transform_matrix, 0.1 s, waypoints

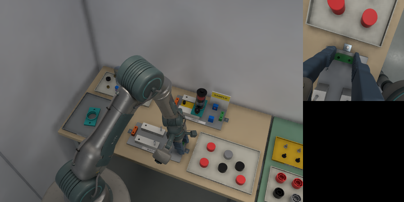R 457 -160 32, 3 -20 -98, -98 -19 1, 47. Base. Camera -148 -421 1261, 50 35 -79, 55 -84 -2
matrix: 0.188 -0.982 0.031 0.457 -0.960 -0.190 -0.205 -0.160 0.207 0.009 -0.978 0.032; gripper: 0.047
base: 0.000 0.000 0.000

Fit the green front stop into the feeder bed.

matrix: 0.190 -0.981 0.037 0.456 -0.957 -0.194 -0.215 -0.160 0.218 0.006 -0.976 0.028; gripper: 0.038
base: 0.001 0.001 0.000
